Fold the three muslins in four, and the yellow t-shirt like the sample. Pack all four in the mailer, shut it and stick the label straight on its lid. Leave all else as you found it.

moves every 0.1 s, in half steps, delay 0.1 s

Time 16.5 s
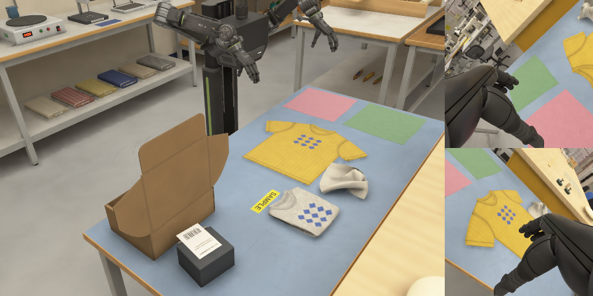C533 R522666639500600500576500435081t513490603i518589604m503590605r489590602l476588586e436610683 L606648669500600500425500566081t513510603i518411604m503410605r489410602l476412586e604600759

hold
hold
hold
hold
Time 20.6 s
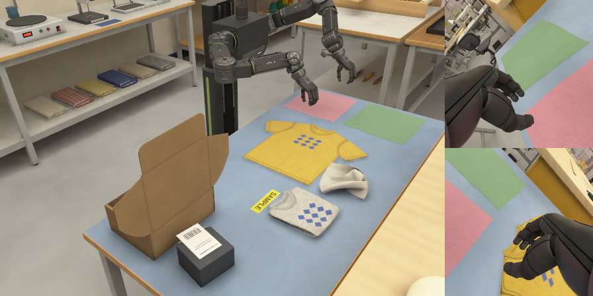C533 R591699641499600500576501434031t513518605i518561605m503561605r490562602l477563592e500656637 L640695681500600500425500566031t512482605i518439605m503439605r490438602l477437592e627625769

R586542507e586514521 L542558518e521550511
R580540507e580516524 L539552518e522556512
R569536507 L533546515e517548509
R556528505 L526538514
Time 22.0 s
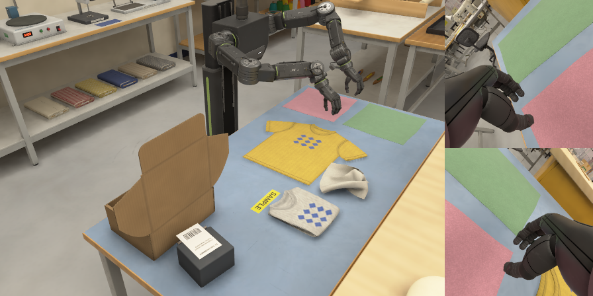C533 R616711642500600500576500434031t513518605i518561605m503561605r490562602l477563592e523661644 L652711686500600500425500566031t512482605i518439605m503439605r490438602l477437592e632638772

hold
R499502501 L497502503
R499508501 L497508503
R499516501 L498516504
R499522501 L500522503
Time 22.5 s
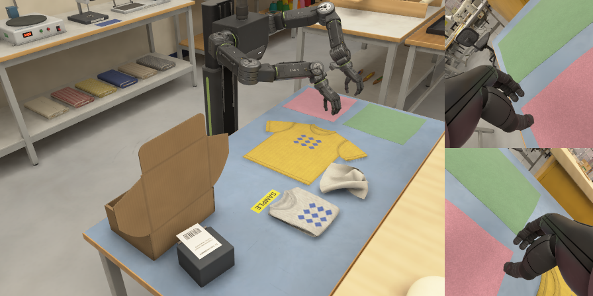C533 R616712642500600500576500434031t513518605i518561605m503561605r490562602l477563592e523661644 L652712686500600500425500566031t512482605i518439605m503439605r490438602l477437592e632638772

R499524499 L501524504
R499524499 L498524504
R499520499 L498520504
R499516501 L498516504
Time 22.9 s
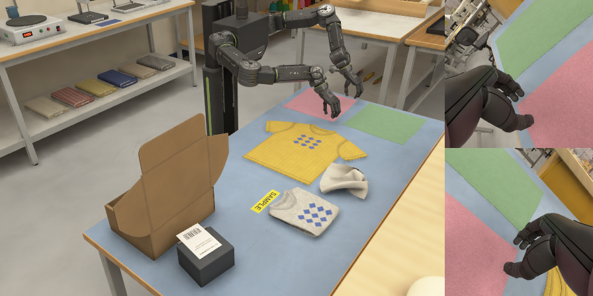C533 R616716642500600500576500434031t513518605i518561605m503561605r490562602l477563592e523664644 L652716686500600500425500566031t512482605i518439605m503439605r490438602l477437592e633641771

R499508501499500499500
R499504501
hold
hold
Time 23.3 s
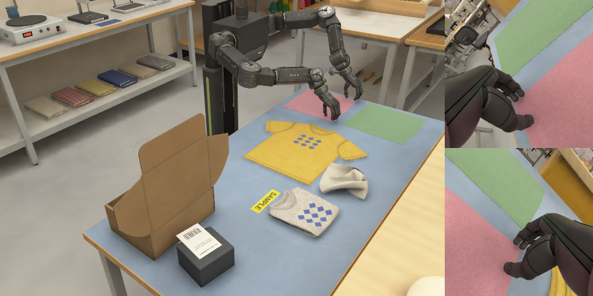C533 R616718642500600500576500434031t513518605i518561605m503561605r490562602l477563592e523665644 L652718687500600500425500566031t512482605i518439605m503439605r490438602l477437592e633642771

hold
L499500501
R499502501 L499502501
R499504501 L499504501
R499504501 L499504501
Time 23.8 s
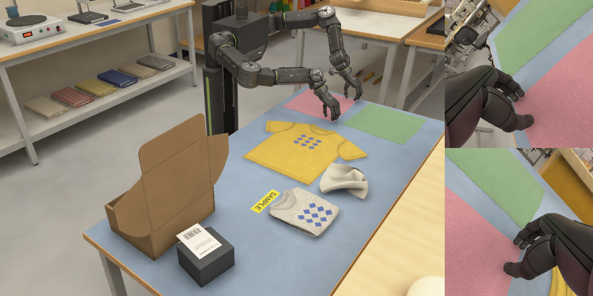C533 R616719642500600500576500434031t513518605i518561605m503561605r490562602l477563592e523665644 L652719687500600500425500566031t512482605i518439605m503439605r490438602l477437592e633642771

R499504501 L499504501
R499504501 L499504501
hold
hold
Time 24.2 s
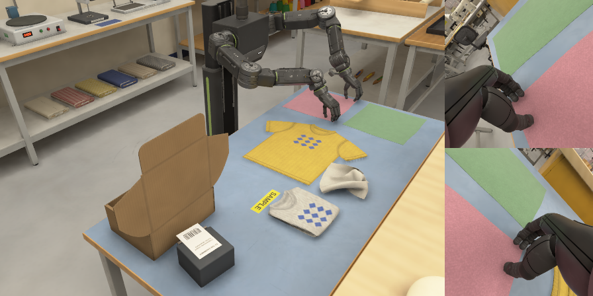C533 R616720642500600500576500434031t513518605i518561605m503561605r490562602l477563592e523666644 L652720687500600500425500566031t512482605i518439605m503439605r490438602l477437592e633643771

L499500501
hold
Rt499499500
hold
R497502503t500505500i500495500m500496500r500495500l500495500 L497500503t500494500i500504500m500505500r500505500l500505500
R496502504 L496500504
R491502505t500505500i500495500m500496500r500495500l500495500 L494502505t500494500i500504500m500505500r500505500l500505500
R491504505t500505500i500495500m500496500r500495500l500495500 L493502504t500495500i500504500m500505500r500505500l500505500
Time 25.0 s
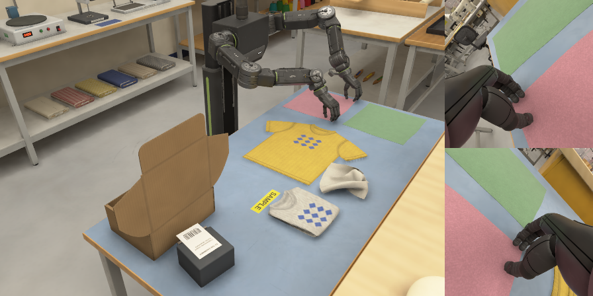C533 R616720642500600500576500434027t513519605i518559605m503559605r490559602l477561592e523666644 L652720687500600500425500566026t512480605i518441605m503441605r490441602l477440592e633643771

R493504504t500505500i500495500m500496500r500495500l500495500 L493504504t500495500i500504500m500505500r500505500l500505500
R493504504t500504500i500495500m500496500r500494500l500495500 L494504505t500495500i500504500m500505500r500505500l500505500
R493504504t500505500i500495500m500496500r500494500l500495500 L494504505t501495500i500504500m500505500r500505500l500506500
R494504505t500505500i500495500m500496500r500494500l500495500 L494504505t501495500i500504500m500505500r500505500l500506500
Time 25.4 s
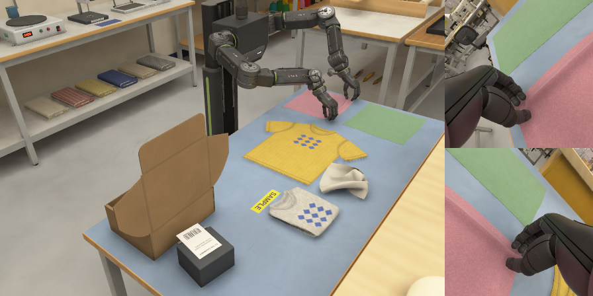C533 R614720643501600500575499434014t513526605i518552605m503554605r490552602l477554592e522666644 L651720688500600500424500566013t512473605i518447605m503448605r490448602l477447592e633643772

R494504505t499505500i500494500m500495500r500494500l500494500 L493504507t500495500i500504500m500505500r500506500l500506500
R494504505t499505500i500494500m500495500r500494500l500494500 L493504507t500494500i500504500m500505500r500506500l501506500
R493504504t500505500i500494500m500495500r500494500l500494500 L494504505t500494500i500505500m500505500r500506500l501506500
Rt500505500i500494499m500495500r500494500l500494500 Lt501494500i500505500m500505500r500506500l500506500
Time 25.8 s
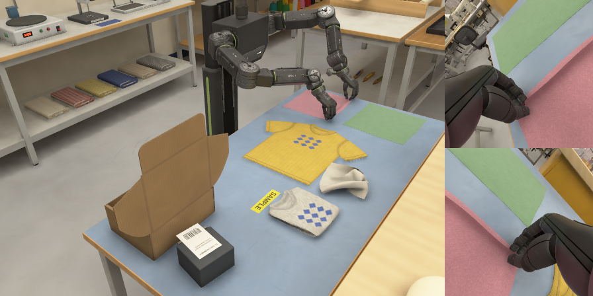C533 R614720644501600500575499434003t513531605i518546606m503548605r490544603l476546592e522666644 L650720689500600500425500566002t512468605i518451605m503454605r490455603l476454592e633643773

Rt500506500i500494498m500495500l501495500 Lt501493500i500505500m500506500r500505500
Rt500507499i500497499m500495500 Li500506499m500506499
Rt499502499m500494499 Lt500496499i500508498m500501499
Rt500511496i499493497m500497498 Li500506498m500500499
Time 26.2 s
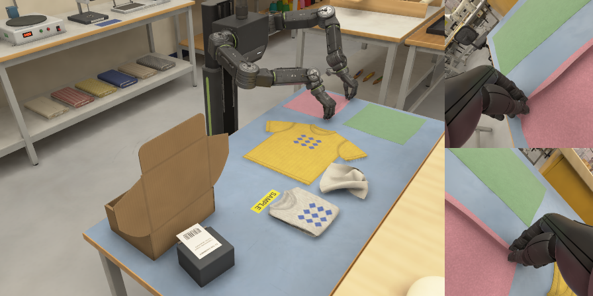C533 R613720644501600500575499434000t513534606i519545606m503544606r489539603l477540592e521666644 L649720689500600500425500566000t512466606i518454606m503459606r489461603l476460592e633643773

Rt502527488i498484494m501493496 Lt502477492i499510496m501506497
R499504501t505540477i497477489m501490494 Lt505462482i498517492m501511495
Rt507543472i498474486m501488493 Lt508453470i497524487m501514492
L499504501
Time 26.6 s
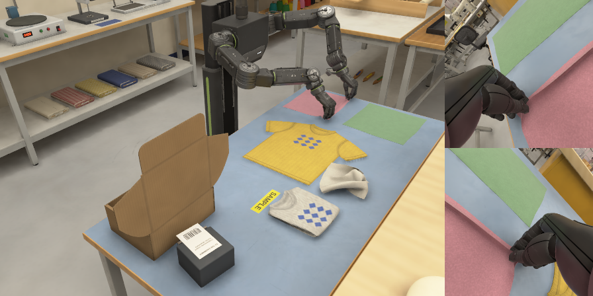C533 R613720644501600500576499434000t512535605i516544606m504543606r489538603l477540592e521666644 L649720689500600500425500566000t512463605i518455606m504459606r489462603l476460592e633643773

Lt509459472
Lt508467476
hold
Rt507539473 L499502501
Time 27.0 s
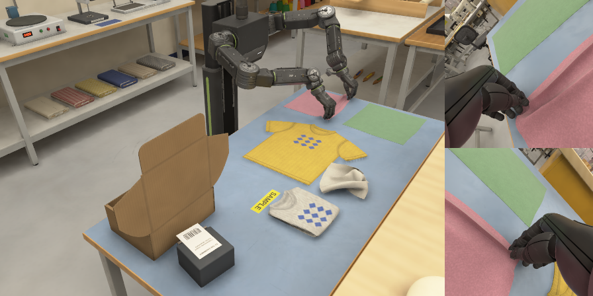C533 R613720644501600500575499434000t512539604i519544606m503543606r489538603l477540592e521666644 L649720689500600500424500566000t512451601i518459605m504461604r489462603l476460592e633643773

Li497521488
hold
Lt508469477
hold
Li497519489
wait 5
R497500500 L499496501m501510494
R497496500 L497492503
R496490501 L497488503t508471478
R496484504 L496484504
R496478504 L496480504t508474480
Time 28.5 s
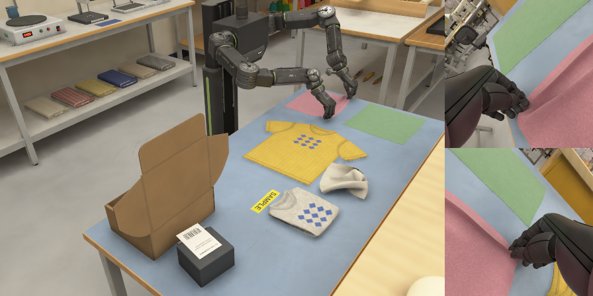C533 R613719644500600500576500434000t512540604i519544606m503544606r489538603l477540592e521666643 L649719689500600500425500566000t511447600i518460604m504465602r489462603l476460592e634642774

R496478504 L496478504t508474480
R496478504500500503500 L494478503
R496480504 L494480503
R496484504 L494484503501500499500
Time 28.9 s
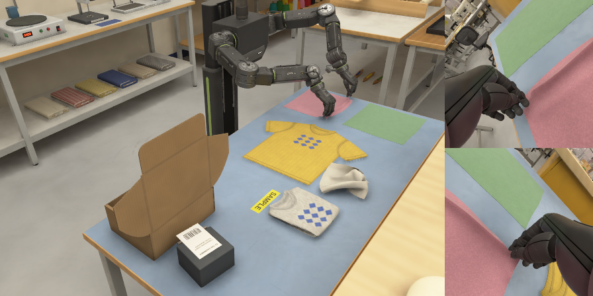C533 R612716645500600500576500434000t512540604i519544606m503544606r489538603l477540592e520664643 L649716690500600500425500566000t511447599i518460604m504466602r489462603l476460592e634641775

R497486503 L497486503
Lt501516505i499497501m500493503r500496500l500496500
Lt501516506i500497500m499493503
Lt500515505i501498499
